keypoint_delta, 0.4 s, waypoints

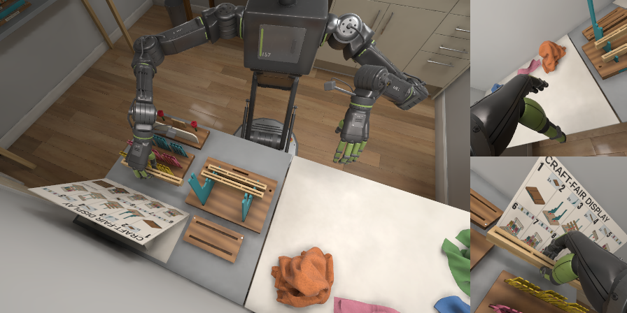R -334 720 324, -3 100 -5, -37 -6 -93, 16, tips 15 31 124, 24 61 126, 6 62 125, -10 42 56, -22 42 51. L 324 641 375, 0 100 0, 21 0 98, 96, tips 15 12 123, 21 -106 124, 4 -106 125, -13 -107 122, -28 -104 102. Base. Camera 876, -3 88 47, 100 3 0

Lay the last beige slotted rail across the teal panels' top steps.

R617418518496499487507501515t502512496i499493498m500495498r500500500l501499500 L500500500500500500500500500 B500500500
